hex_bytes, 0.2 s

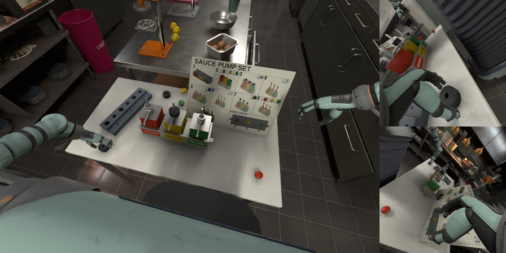R 395 416 288, 0 100 0, -88 0 48, 44, tips 12 11 105, 18 67 106, 3 67 106. L -420 677 315, 0 100 0, -100 0 -8, 58, tips 13 -3 105, 20 -75 106, 5 -72 106. Base. Head 14 57. Camera 704, 0 85 53, 100 0 0

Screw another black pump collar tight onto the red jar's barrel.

80080080080080080073A8008008008008008008008008007FB8028368008008005F58007EB800800827800800828800800800800800800
